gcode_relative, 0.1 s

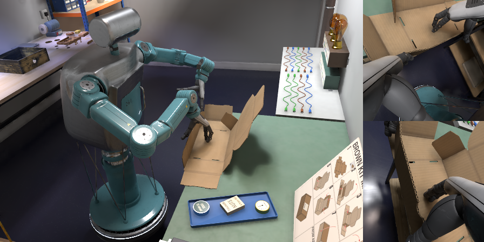R 467 -36 797, -26 -22 -94, 73 59 -34, 96, tips 15 -17 120, 21 106 124, 4 106 125. L 362 165 862, -72 -58 -38, -62 30 72, 96, tips 16 28 116, 27 -143 97, 5 -154 102. Base. Camera 808 -1097 1582, -30 80 -52, 95 31 -8

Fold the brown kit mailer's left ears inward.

T1 M100 (thumb) 0.0 1.7 1.4
T2 G91 G1 X11.8 Y-5.0 Z0.2
T2 M100 (index) -0.5 1.4 2.0
